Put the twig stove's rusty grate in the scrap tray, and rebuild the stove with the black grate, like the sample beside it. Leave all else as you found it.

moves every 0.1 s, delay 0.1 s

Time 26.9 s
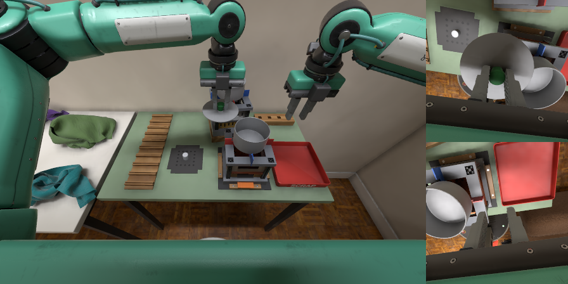C550 R557574336501600500600499500030e639533295 L502574349500600500600500498022e413522327 E500550

R470505497 L459515532e474515496
R482503498 L462515534e479516497
R492501498 L466518536e486516499
L469521537e490516500
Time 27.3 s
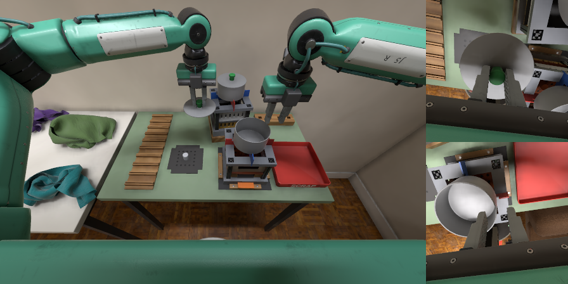C550 R544577336501600500600499500030e631531303 L485582363500600499600500498022e401529325 E500550

L473529534e494519502
L477537529e498522504
L483543522e499524504
L487547516e500526504
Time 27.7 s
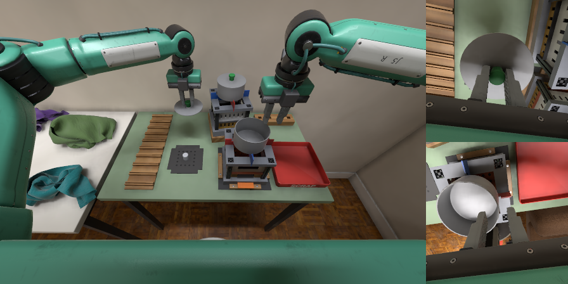C550 R544577335500600500600500500030e630531304 L475593376500600499600500498022e397536325 E500550

L491550511e503527505
R500499499 L493552508e503529504
L496549505e505526504
L498544502e505523503
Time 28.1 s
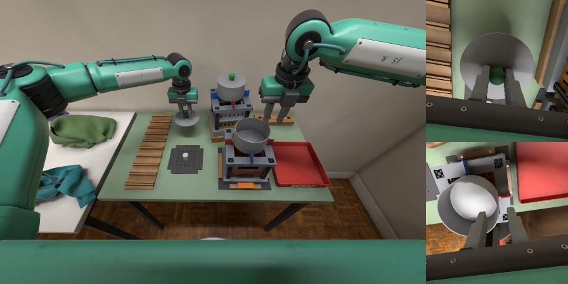C550 R544577335500600500600500500030e630531304 L469616383500600499600500498022e397547327 E500550

L499532500
L500520499
L500508499
hold
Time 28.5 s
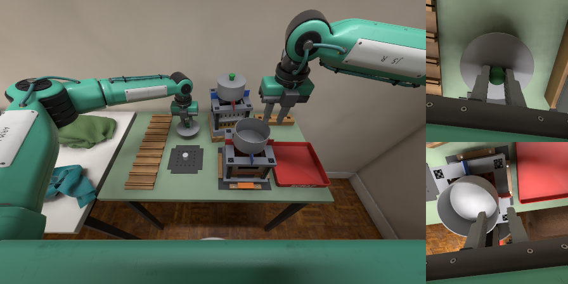C550 R544577335500600500600500500030e630531304 L469631384500600499600500498022e399555327 E500550

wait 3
L500498499
R499498498 L501498499
hold
hold
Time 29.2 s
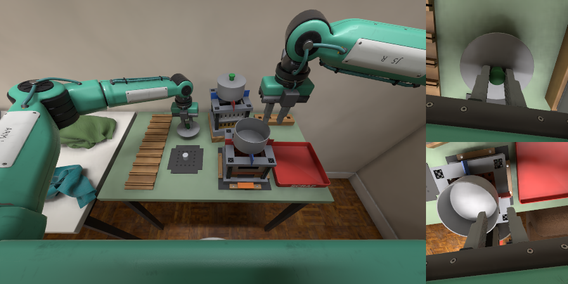C550 R544577335500600500600500500030e630531304 L469632384500600499600500498022e399555328 E500550

hold
R501508498501501500500 L500506499
R502516497501502500500 L501513500
R501522497 L501514499
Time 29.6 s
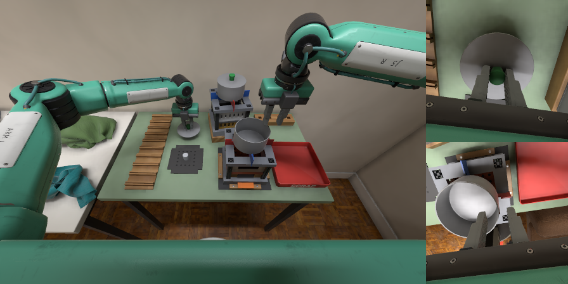C550 R544579335500600501600500499030e631531304 L469634384500600499600500498022e399556328 E500550

R500523499 L500510499
R500521498 L499506499
R500515499 L499503499
R500508499
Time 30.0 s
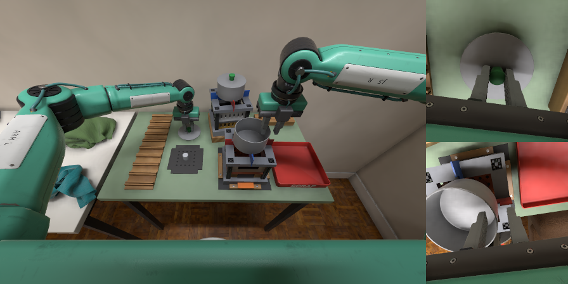C550 R544589334500600501600500499030e632536304 L469638384500600499600500498022e400559328 E500550

hold
hold
R499499499500500500470 L500500499500500500526
hold
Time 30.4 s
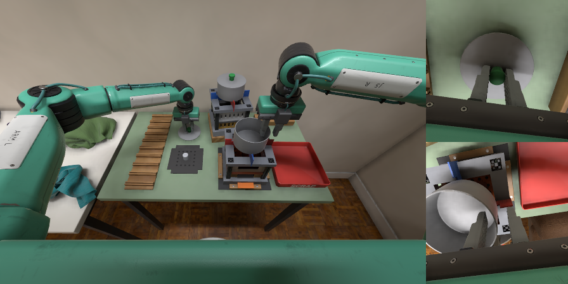C550 R544590335500600501600500499029e632537304 L469638384500600499600500498022e400559328 E500550

hold
hold
hold
hold
R500488499 L499489499
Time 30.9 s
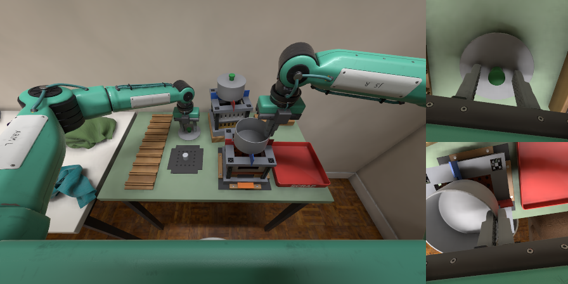C550 R544590335500600501600500499004e632537304 L470638384500600499600500498048e400559328 E500550

R500477499 L499478499e499487500
R504466502 L500463497
R511463507 L502454493500500500504
R523476517e509494489 L505451486
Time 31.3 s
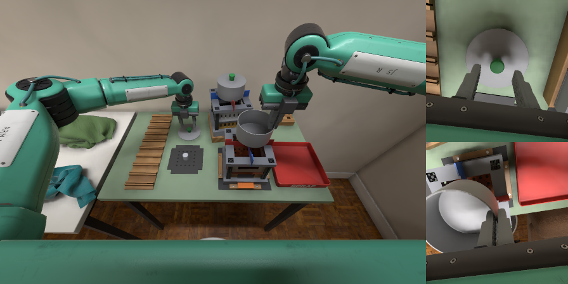C550 R546580336500600501600500499004e632534303 L470627383500600500600500498048e399554327 E500550

R533495525e512502487 L509454478
R539508530 L513462469
R542515532 L517470461e497483497
R542518533 L520476457e500484498
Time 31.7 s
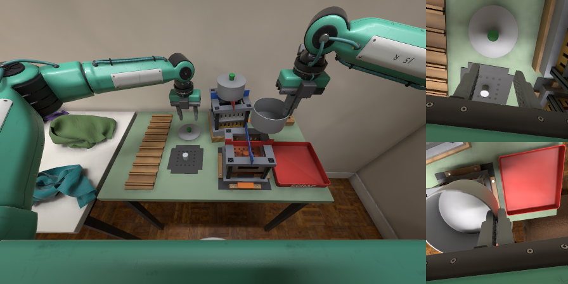C550 R560579347500600500600500499004e637534298 L474609373500600500600500498052e396545326 E500550

R542518532 L522479456e504487500
R542517532 L525480456e509488502
R542518533 L529480458e514487504
R541520532 L531480460e520488506
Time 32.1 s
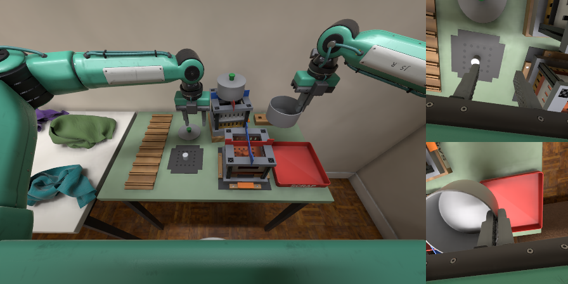C550 R578587361500600500600500499004e641540293 L484600355500600500600500498052e396538325 E500550

R539523531 L533481462e524489507
R536529529 L535480464e528487507
R533535526 L536480466e531486507
R526541521 L535482468e532487506
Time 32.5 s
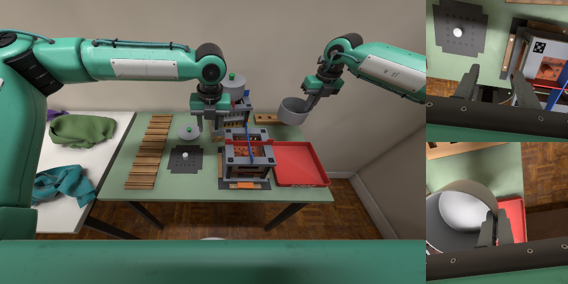C550 R593596373500600500600500499004e642544293 L497593342500600500600500498052e406531328 E500550

R519547517 L534485471
R511549511 L526498478
R506546506 L518509485
R501534502501500500500 L509515492
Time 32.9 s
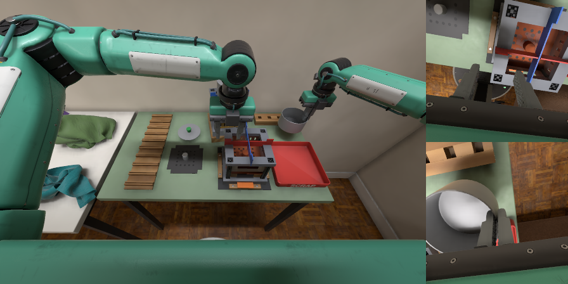C550 R602618380500600500600500499004e640551295 L511589329500600500600500498052e418527330 E500550

R499521500 L502514497
R498508499 L499508499
R499501499
L499499499
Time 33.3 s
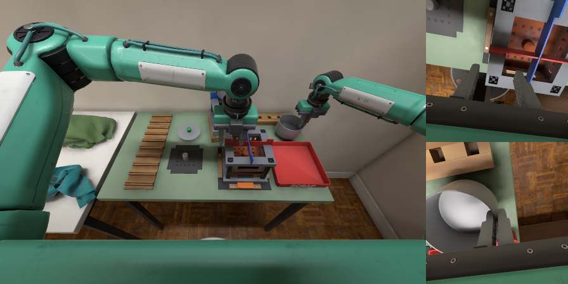C550 R603626381500600501600500499004e640556296 L513593328500600499600500498052e421530331 E500550

hold
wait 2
R498498499
L498500499
hold
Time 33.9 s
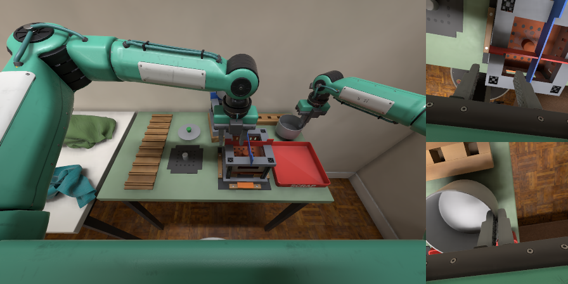C550 R603626381500600501600500499004e640556296 L513593328500600499600500498052e421530331 E500550

hold
hold
R499500496
R499502494 L499500499
R500507495 L499506499
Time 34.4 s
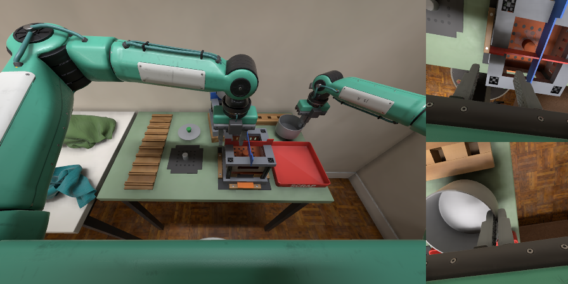C550 R603626380500600501600500499004e640556296 L513594328500600499600500498052e421530331 E500550

R499509497 L499514498
R499510499 L499520499
R499507500 L499522499
R499505499 L499520499
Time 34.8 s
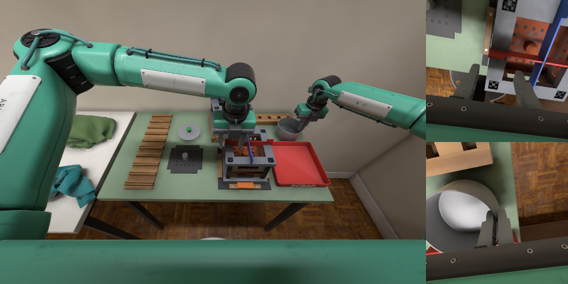C550 R603631379500600501600500499004e641557295 L513599328500600499600500498052e421533332 E500550

R499502499500500500500 L499514498e502505501
R499500499e498498504 L499507498e501503501
Le501500500
R499500499
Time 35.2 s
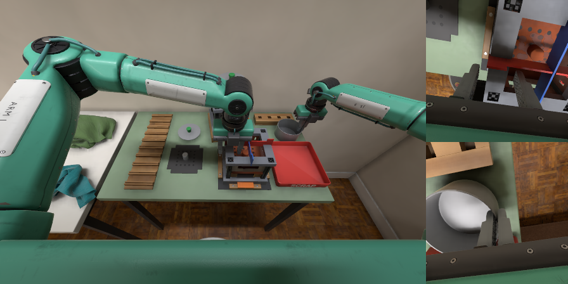C550 R603632380500600501600500499004e640557296 L513606328500600499600500498052e422536332 E500550

R499500499500500500526 L499499499500500500460
L499499499500500500460
L499499499500500500460
L499499499500500500471
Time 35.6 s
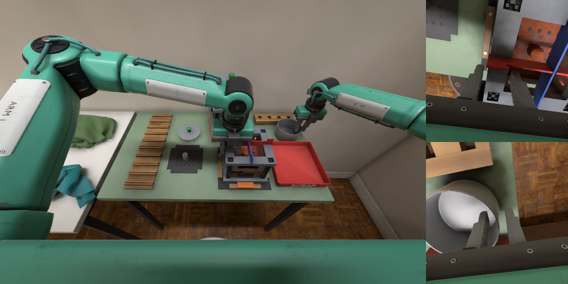C550 R603632380500600501600500499031e640557296 L513605328500600499600500498029e422535332 E500550

hold
hold
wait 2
R500489499 L499494499
R500477498 L499489499
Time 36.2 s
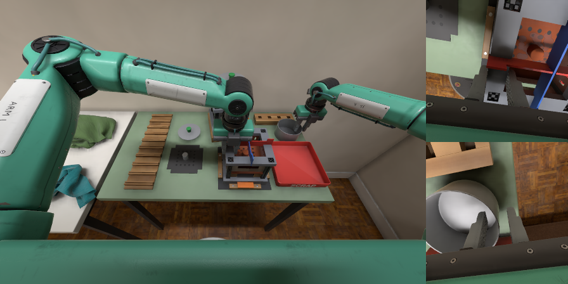C550 R603632379500600501600500499030e640557296 L513605328500600499600500498027e422535332 E500550

R499461495 L499482499
R499453490500500500518 L498477498
R500452479 L494472499
R501460465 L490471499
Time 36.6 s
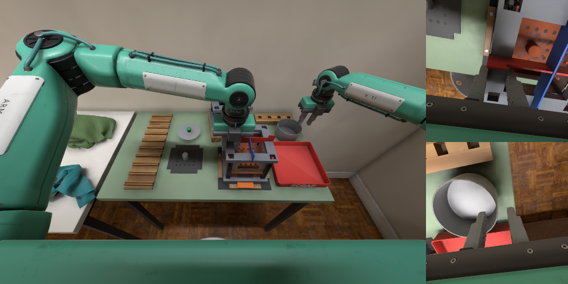C550 R603618378500600501600500499030e642552293 L512599328499600499600501498027e421532331 E500550

R501470454e519491469 L483477499
R502479449499500500500e520493464 L477485498
R502483447 L467495500
R501484447 L459503500
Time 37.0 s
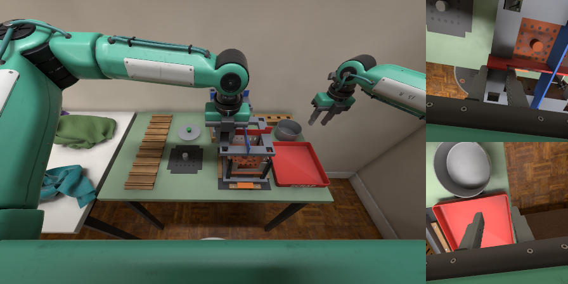C550 R604606361500600501600500499049e650549279 L506591328500600499600500498027e414528329 E500550

R501485450 L453508501
R501486454 L449510502
R501489467 L447510505
R500493479 L447510508e453510476
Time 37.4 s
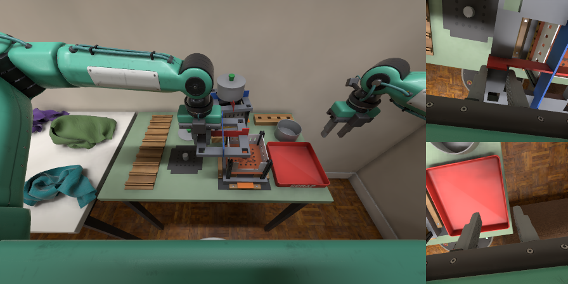C550 R605600340500600501600500499048e657550263 L487594329500600499600500498027e396532324 E500550

R499497490 L448511511e455511474
R499499496 L449511514e458512473
L450511517e462512473
L451512520e467512474
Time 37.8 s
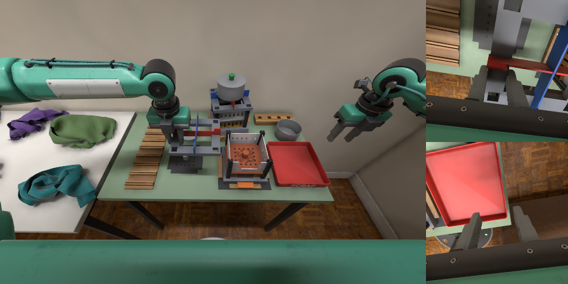C550 R605598335500600500600500499048e659550259 L468598333500600499600500498027e376536313 E500550

L453512524e472512476
L455511528e477511479
L457511531e485510485
L460511533e489509489
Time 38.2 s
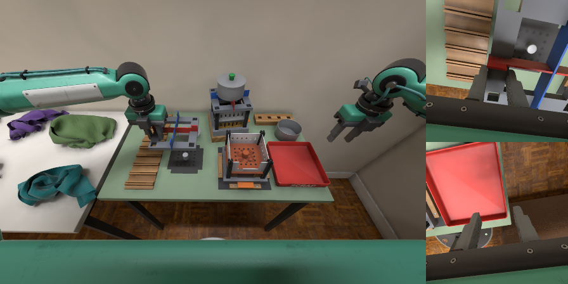C550 R605598335500600500600500499048e659550259 L446604344500600499600500498027e364541303 E500550

R500499499 L462511536e494507494
L464511539
L468510541
L471510542
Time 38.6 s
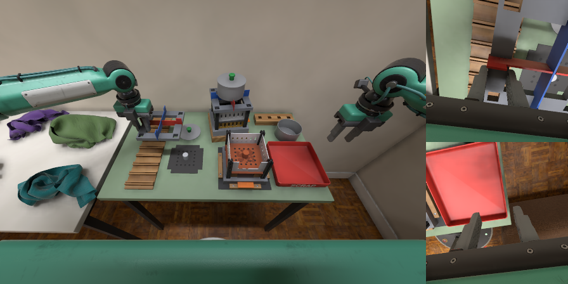C550 R605597335500600500600500499048e659550259 L429610359500600499600500498027e360544300 E500550

L474509543
L476510543e514506516
L480512538e515504516
L484516531
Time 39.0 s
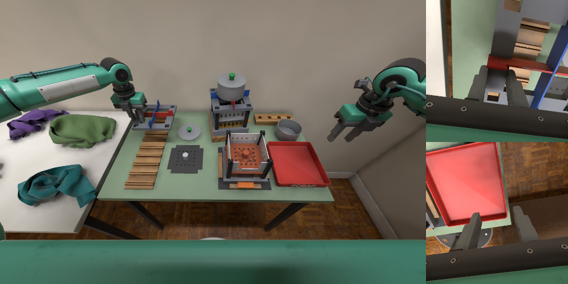C550 R605597335500600500600500499048e659550258 L419614375500600499600500498027e364548304 E500550

L489520522
L493524515
L497524508
L499519504
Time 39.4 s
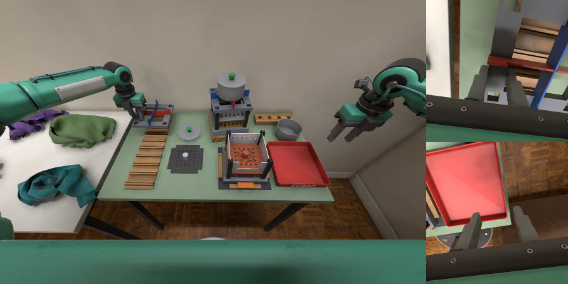C550 R605597335500600500600500499048e659550258 L412624388499600499600501498027e369551308 E500550

L501512501
L501507499
hold
L500499499
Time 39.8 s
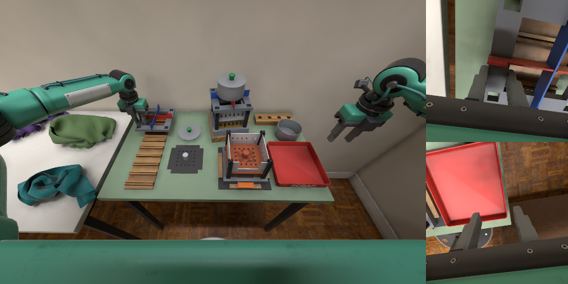C550 R605597335500600500600500499048e659550258 L411631389499600499600501498027e370555310 E500550

hold
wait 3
R500499499 L501498499
hold
hold
